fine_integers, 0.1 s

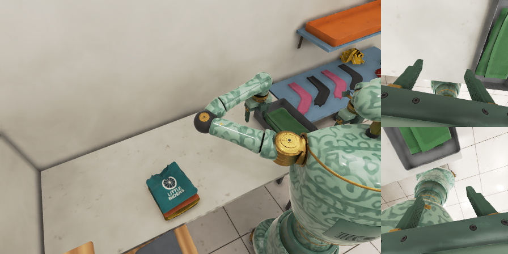R 301 -54 1052, 0 1 -100, 46 -89 -1, 80. L 346 321 1053, 1 0 -100, 46 -89 1, 80. Base. Camera -482 465 1914, 65 14 -75, 13 -99 -6
30102,-5385,105243,-30456,-7354,-21,8014,34644,32103,105343,30475,7388,77,7968,0,0,0

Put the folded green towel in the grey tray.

29650,-5612,105201,-30449,-7391,44,8014,33894,32658,105288,30494,7382,-18,7968,0,-6,0
